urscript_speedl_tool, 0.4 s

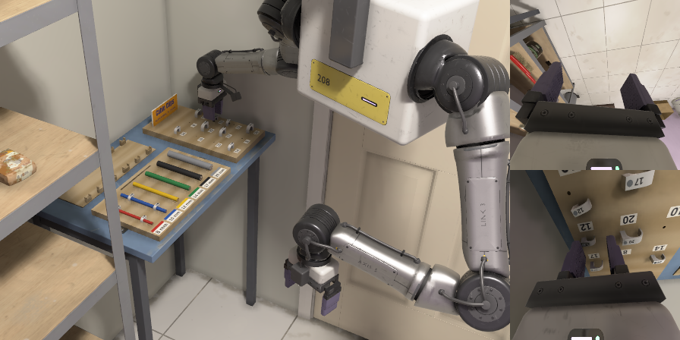R -120 1049 1844, 0 100 1, -48 0 -88, 36. L 132 971 961, 0 100 0, 66 0 -75, 94. Base. Camera 1903, 1 57 82, 100 -2 0

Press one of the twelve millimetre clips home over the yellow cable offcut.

speedl(in_tool([-0.001, -0.018, 0.043, 0.00, 0.00, 0.00]), a=5) # right
rq_move(157) # right
speedl(in_tool([0.000, 0.000, 0.000, 0.00, 0.00, 0.00]), a=5) # left
rq_move(0) # left
set_base([0.000, 0.000, 0.000])
